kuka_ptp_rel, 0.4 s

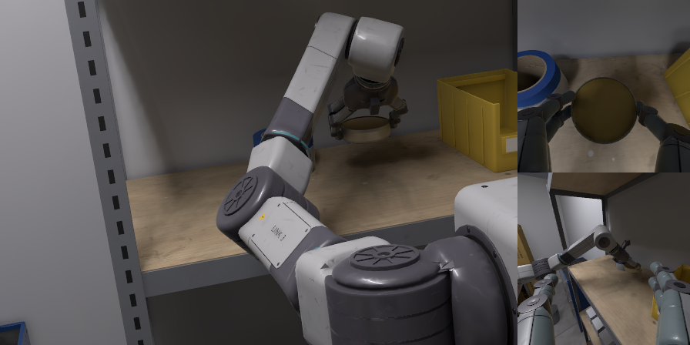R joints 34 34 9 123 -91 71 -103, 455 -168 236, 56 83 -7, 83 -56 -2, 126, tips 0 -75 146, 12 74 147, -12 74 147. L joints 83 10 -48 61 -141 81 -63, 763 27 86, 69 -10 -72, -14 -99 0, 81, tips 0 50 146, 12 -47 147, -12 -48 147. Torso joints 391. Camera -554 453 473, 94 -16 -31, -20 -97 -11

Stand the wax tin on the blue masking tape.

R: PTP_REL {A1 0.03, A2 0.00, A3 0.02, A4 -0.18, A5 0.06, A6 0.03, A7 -0.12}
L: PTP_REL {A1 3.53, A2 2.70, A3 3.98, A4 -8.17, A5 2.73, A6 -1.64, A7 -10.02}
L: GRIP(66.3)
